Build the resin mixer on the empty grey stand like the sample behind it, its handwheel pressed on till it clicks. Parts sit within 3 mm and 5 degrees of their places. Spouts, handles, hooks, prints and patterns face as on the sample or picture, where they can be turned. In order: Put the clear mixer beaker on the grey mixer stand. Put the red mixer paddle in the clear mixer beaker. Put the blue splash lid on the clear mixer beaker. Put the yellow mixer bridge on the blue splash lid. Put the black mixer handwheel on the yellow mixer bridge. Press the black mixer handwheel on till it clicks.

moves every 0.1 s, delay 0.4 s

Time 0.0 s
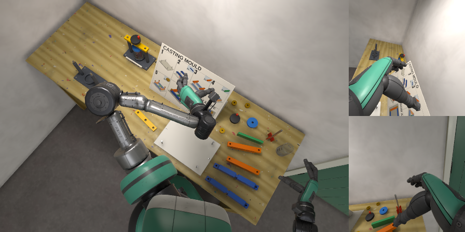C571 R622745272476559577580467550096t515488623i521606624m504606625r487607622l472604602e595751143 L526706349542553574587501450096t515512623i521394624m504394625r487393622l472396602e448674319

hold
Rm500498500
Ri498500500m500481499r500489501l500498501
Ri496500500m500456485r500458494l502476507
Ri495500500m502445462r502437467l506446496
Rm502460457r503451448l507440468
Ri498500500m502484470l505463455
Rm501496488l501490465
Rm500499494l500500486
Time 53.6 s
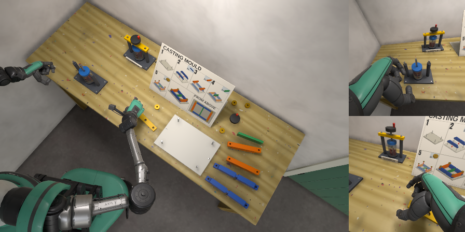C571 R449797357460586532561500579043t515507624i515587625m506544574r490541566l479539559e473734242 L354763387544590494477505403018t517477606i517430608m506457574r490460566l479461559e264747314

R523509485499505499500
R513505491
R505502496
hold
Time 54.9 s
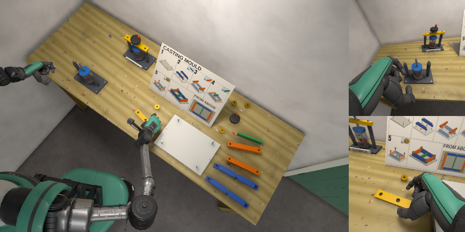C571 R466808346465587535571500570032t515514624i515579625m506544574r490541566l479539559e475731234 L354763387544590494477505403018t517477606i517430608m506457574r490460566l479461559e264747314

R498511501t500507499i500492499m500500498r500500499l500500498
R499506500t500501500i500499500m499500500r500500499l500500499
R499502500i500503500m500500501r500500501
R500500500m500500501r500500501
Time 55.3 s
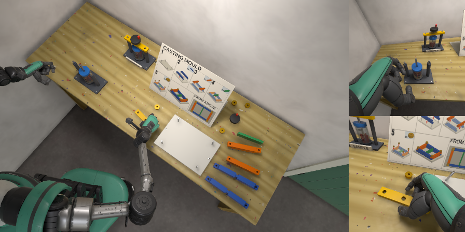C571 R464815348465587535571500570027t515517624i515574625m506544574r490540566l479539560e473736237 L354763387544590494477505403018t517477606i517430608m506457574r490460566l479461559e264747314

Rt500499500l501500501
hold
Rt500506500i500496500
hold
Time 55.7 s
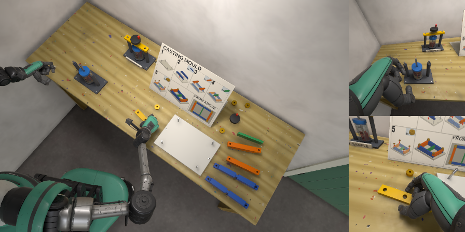C571 R463816348465587535571500570027t515518624i515576625m506543574r490540566l479539559e472737238 L354763387544590494477505403018t517477606i517430608m506457574r490460566l479461559e264747314

Ri500496500
Rt500504500i500496500
Rt500504500i500496500
Rt500504500i500496500
Rt500504500i500496500
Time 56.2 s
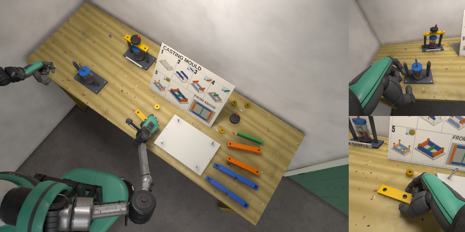C571 R463816348465587535571500570020t515523624i515572625m506543574r490540566l479539560e472737238 L354763387544590494477505403018t517477606i517430608m506457574r490460566l479461559e264747314

Rt500504500i500496500
Rt500502499i500498499
Rt500507498i500493498m500500498r500500498l500500499
Rt501513496i502488496m500500497r500500497l500500497
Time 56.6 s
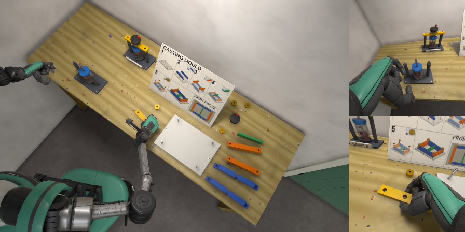C571 R464816348466587536571500570013t515527625i516568626m506543574r490540566l479539560e472737238 L354763387544590494477505403018t517477606i517430608m506457574r490460566l479461559e264747314

Rt501514496i502487496m500500497r500500497
R500496500i502487497m500500497r500500497l501500497
R500490500m500500497r500500497
R500484500m500500497r500500497l501501498
R499480501m500500497r500500497l500500498
R496479505
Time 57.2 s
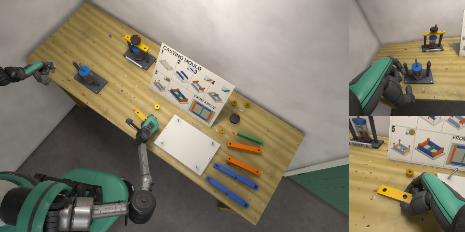C571 R463816348465587535571500570011t515529624i516567625m506543571r490540563l479539557e473737238 L354763387544590494477505403018t517477606i517430608m506457574r490460566l479461559e264747314

R490479513m500500497r500501497l500500498
R482478522500499501500
R475475531500498501500m500500497l500501498
R472472537500498500500
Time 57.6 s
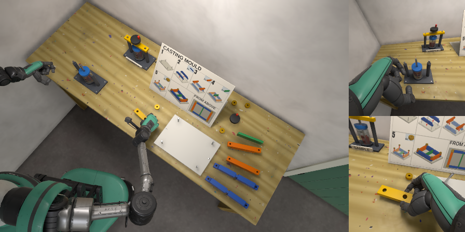C571 R463809349466587536572500570011t515529624i516567625m506544567r490540559l479540554e474734237 L354763387544590494477505403018t517477606i517430608m506457574r490460566l479461559e264747314

R469472540m500501498r499501499l500501499
R469472541500499500500
R468473541500498500500e485508540
R468473541t502513497m500501500r500502499l500501499e483505540
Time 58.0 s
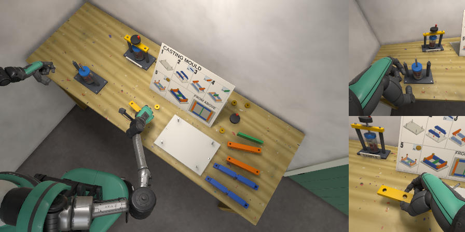C571 R454800360464587535570500571011t515529624i516567625m506544564r490541557l478540552e472737244 L354763387544590494477505403018t517477606i517430608m506457574r490460566l479461559e264747314

R467474541501498500500e481503541
R467475540e478503541
R465475539500498500500
R463475538500498500500
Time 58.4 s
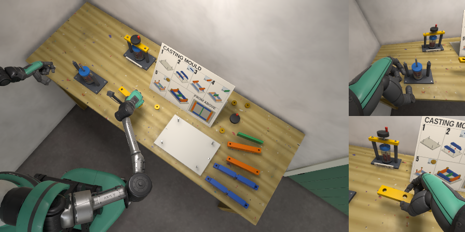C571 R440787378464587534568500573012t515529624i516567625m506545563r490542556l478542551e466741259 L354763387544590494477505403018t517477606i517430608m506457574r490460566l479461559e264747314

R461477536500498500500
R459479534501498500500
R456480532501497500500
R453483529501496499500
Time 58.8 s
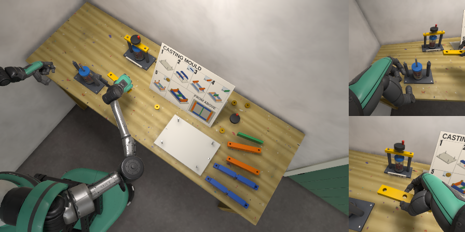C571 R428779392462587533566501575012t515529624i516567625m506545563r490543556l478542551e457741276 L354763387544590494477505403018t517477606i517430608m506457574r490460566l479461559e265747314

R450485525500496499500
R450489519500496500500
R453492513501496500500
R463496508501497500500
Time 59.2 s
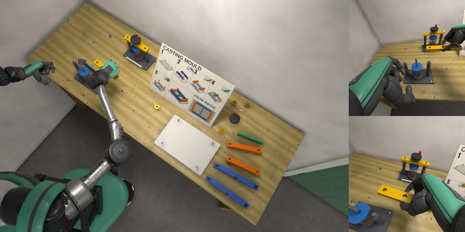C571 R410771406461587531563500578012t515529624i516567625m506545563r490543556l478542550e443738290 L354763387544590494477505403018t517477606i517430608m506457574r490460566l479461559e265747314

R474498504501498500500
R486499502500499500500
hold
R499499500
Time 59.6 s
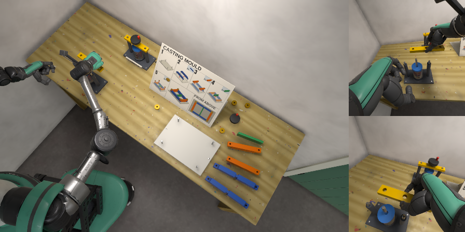C571 R392768412460587529559500581012t515529624i516567625m506545563r490543556l478542550e431735298 L354763387544590494477505403018t517477606i517430608m506457574r490460566l479461559e264747314

hold
hold
hold
R495501498
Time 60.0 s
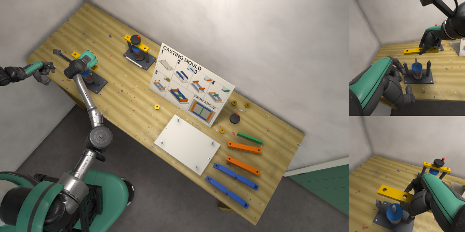C571 R388768412460587529558500581012t515529624i516567625m506545563r490543556l478542550e428734300 L354763387544590494477505403018t517477606i517430608m506457574r490460566l479461559e265747314

R490503497
R483505496499500500500
R481505496499501500500
R485506497
R491508498e497498501
R497509499e500496501
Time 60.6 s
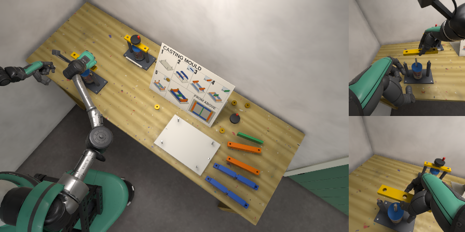C571 R386769412459587529558500581012t515529624i516567625m506545563r490543556l478542550e427735300 L354763387544590494477505403018t517477606i517430608m506457574r490460566l479461559e264747314

R500508499e502496501
R501511499e502499500
R500513500
R500513500
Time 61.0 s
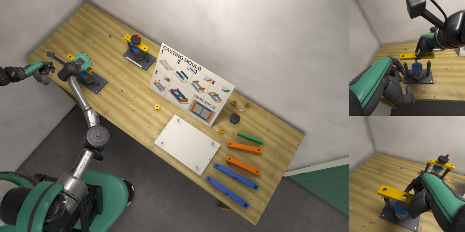C571 R380772411460587528559501581012t515529624i516567625m506545563r490543556l478542550e425734301 L354763387544590494477505403018t517477606i517430608m506457574r490460566l479461559e264746314

R499511500
R500510499
R500510499
R501510500
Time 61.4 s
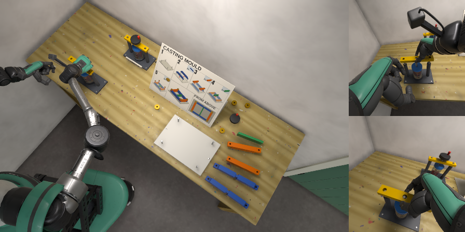C571 R380777411460587528559501581012t515529624i516567625m506545563r490543556l478542550e425735300 L354763387544590494477505403018t517477606i517430608m506457574r490460566l479461559e265747314

R500508500
R500504500
hold
hold
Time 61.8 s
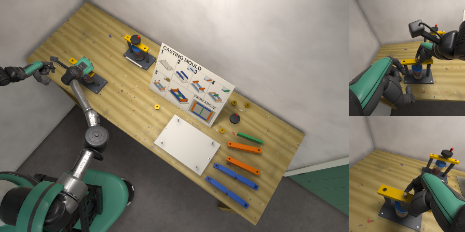C571 R380781411460587528559501581012t515529624i516567625m506545563r490543556l478542550e425736300 L354763387544590494477505403018t517477606i517430608m506457574r490460566l479461559e264747314

Rt501506498i501493498
R500500500t499500500i500499500
Rt500499500i500501500
R500498499t500499500i500502500
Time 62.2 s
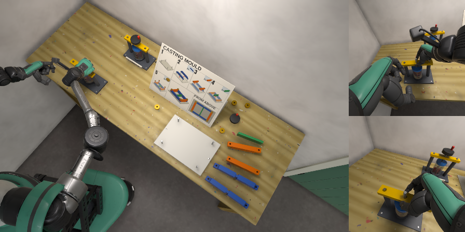C571 R380782411460587529559501581012t516529624i516567625m506545563r490543556l478542550e424737300 L354763387544590494477505403018t517477606i517430608m506457574r490460566l479461559e265747314

R502494498t500499500i500502500
R504487497t500498500i500503500
R507480495t500492500i500507500m500499504r500498504l500499503
R509477492i500505500m500498507r500499503
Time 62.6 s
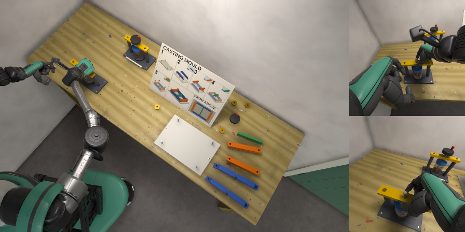C571 R380782410460587528559501581016t515527624i516569625m506545563r490543556l478542550e424737300 L354763387544590494477505403018t517477606i517430608m506457574r490460566l479461559e265747314

R515481483502499502500i499503500m500498507r500498507l501498506
R520487473504499505500m500500506l501499503
R528495462506498508500m500500505r500500504l501498503
R533500455507498511500r500500502l501499503
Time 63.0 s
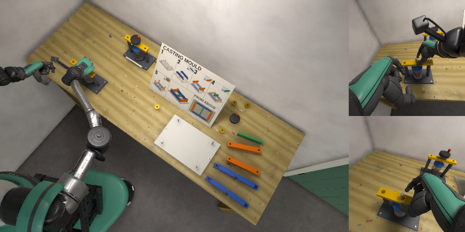C571 R383775408460587529559500581024t515520624i516575625m506544568r490542559l478541553e429735299 L354763387544590494477505403018t517477606i517430608m506457574r490460566l479461559e264747314

R536506451507498512500r500500502
R536507451508498512500
R533508456507497511500r500500501l500500501
R529508463506497510500
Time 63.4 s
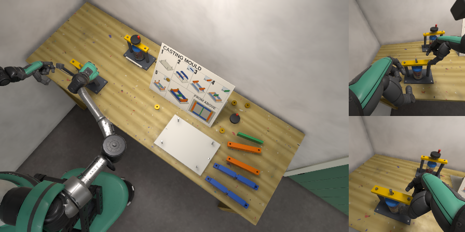C571 R392773395452581534557500582026t515519624i515575625m506543574r490541564l479539557e448738286 L354763387544590494477505403018t517477606i517430608m506457574r490460566l479461559e264747314

R522507473505498508500
R514505483503499505500
R507503492
R502501497500500501500
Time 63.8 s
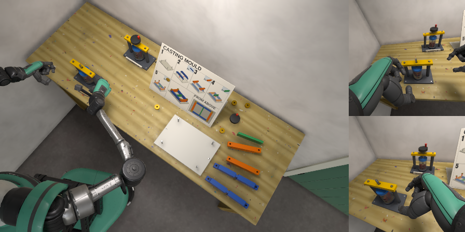C571 R405775378439569540555500584026t515519624i515575625m506543574r490541566l479539559e464740265 L354763387544590494477505403018t517477606i517430608m506457574r490460566l479461559e264747314

hold
hold
hold
B500499500
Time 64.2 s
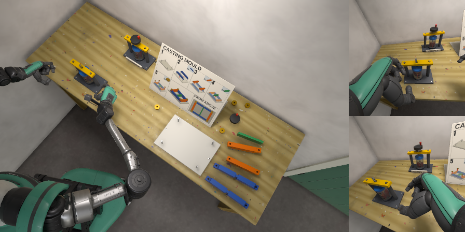C571 R409776374436565542554500584026t515519624i515575625m506543574r490541566l479539559e467739258 L354763387544590494477505403018t517477606i517430608m506457574r490460566l479461559e264747314

B500495500
B500490500
B499484500
B499478499
B499472499
B499467499
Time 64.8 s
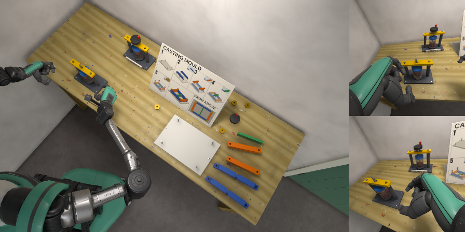C571 R409776373436565542555500584026t515519624i515575625m506543574r490541566l479539559e469739258 L354763387544590494477505403018t517477606i517430608m506457574r490460566l479461559e266747314

B498463499
R501500500 B498458498
B498453498
B498449498
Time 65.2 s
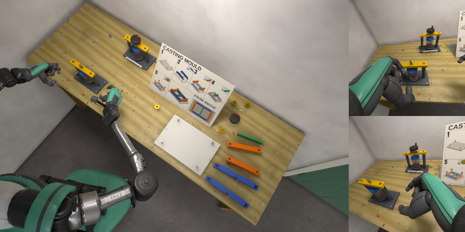C571 R419776371436565542555500584026t515519624i515575625m506543574r490541566l479539559e479739255 L364763385544590494476505403018t517477606i517430608m506457574r490460566l479461559e276747311

B498446499
B498443498
B498440498
B497438498
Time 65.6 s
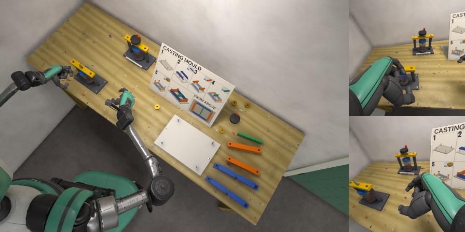C571 R436776366436565542555500583026t515519624i515575625m506543574r490541566l479539559e497739250 L381763381544590494476505403018t517477606i517430608m506457574r490460566l479461559e294747307

B497437498
B497435498
B497435498
B497434498
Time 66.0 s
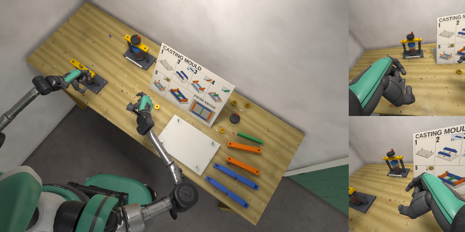C571 R463776360437565542556500583026t515519624i515575625m506543574r490541566l479539559e520739243 L408763374544590494475505403018t517477606i517430608m506457574r490460566l479461559e318747302

B497435498
B498435498
B498437498
B498439498
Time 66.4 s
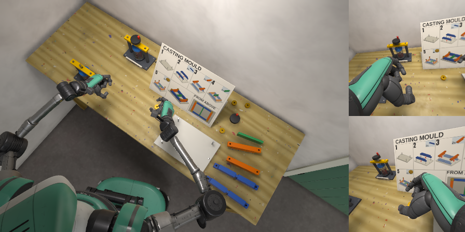C571 R489776352437565543556500583026t515519624i515575625m506543574r490541566l479539559e545739236 L434763367544590493475505403018t517477606i517430608m506457574r490460566l479461559e343747295

B497441498
B497444498
B498447498
B498452498
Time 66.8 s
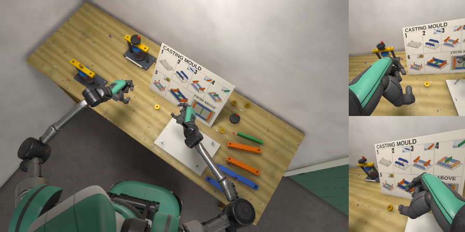C571 R512776346437565543556500583026t515519624i515575625m506543574r490541566l479539559e570739229 L457763361544590493474505403018t517477606i517430608m506457574r490460566l479461559e369747289

B498455499
B498460499
B499464499
B499470499
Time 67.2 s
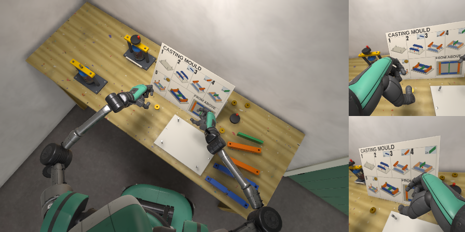C571 R536776339437564543557500582026t515519624i515575625m506543574r490541566l479539559e591739222 L481763355544590493474505404018t517477606i517430608m506457574r490460566l479461559e390747284

B499475499
B499481499
B499486499
B500492500
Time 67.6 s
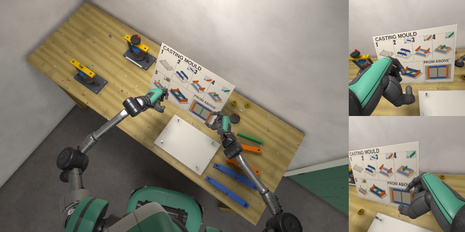C571 R549776336437565544557500582026t515519624i515575625m506543574r490541566l479539559e605739218 L495763351544590493474505404018t517477606i517430608m506457574r490460566l479461559e404747280

hold
hold
hold
hold
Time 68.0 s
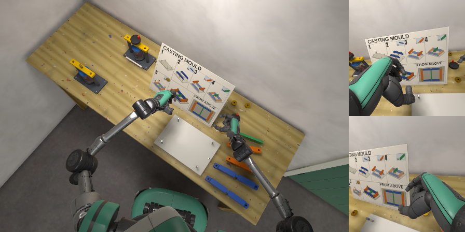C571 R557776333437565544557500582026t515519624i515575625m506543574r490541566l479539559e611739216 L502763349544590493473505404018t517477606i517430608m506457574r490460566l479461559e410747279

hold
hold
hold
hold
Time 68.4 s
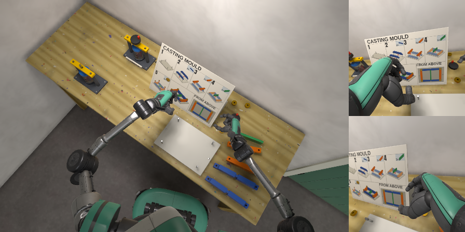C571 R556776334437565544557500582026t515519624i515575625m506543574r490541566l479539559e611739216 L502763349544590493473505404018t517477606i517430608m506457574r490460566l479461559e410747279

R504504502499500499500t500498500i500502500
R509509504499499498500t500493500i500507500
R519517509498498497500t500487500i500512500
R526525512497497495500t500484500i500516500
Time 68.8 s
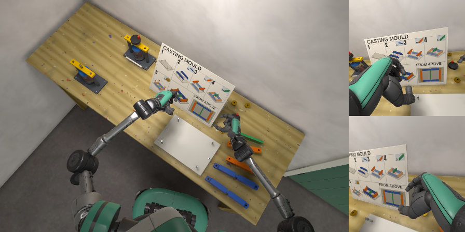C571 R557776334437565544557500582026t515519624i515575625m506543574r490541566l479539559e611739216 L502763349544590493473505404018t517477606i517430608m506457574r490460566l479461559e410747279

R535531516496496493500t500487500i500512500
R539535517495495492500
R542535518494495491500
R543533517494495490500
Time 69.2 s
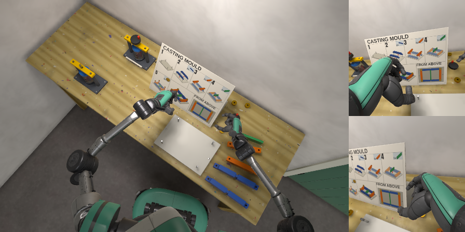C571 R563783337439568540555500583044t515507625i515588626m506543574r490541566l479539559e611739218 L502763349544590493473505404018t517477606i517430608m506457574r490460566l479461559e410747279

R540529516495496491500
R535525513496496491500
R525518509497497493500
R517511506498498495500
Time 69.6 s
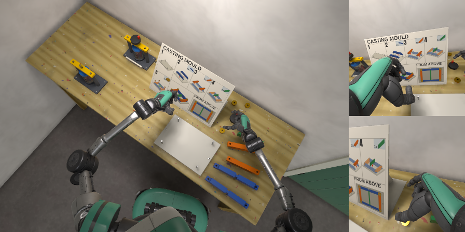C571 R577795343444577532550500587055t515499624i515594626m506543574r490541566l479539559e608737226 L502763349544590493473505404018t517477606i517430608m506457574r490460566l479461559e410747279

R508506503
R503502501
hold
hold
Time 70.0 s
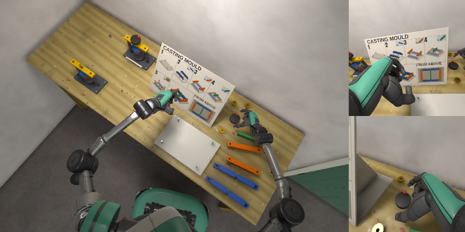C571 R590805347451583525546500589055t515499624i515594626m506543574r490541566l479539559e603739233 L502763349544590493473505404018t517477606i517430608m506457574r490460566l479461559e410747279

hold
R500500500499500499500
R500500501498501498500
R499499501498501497500
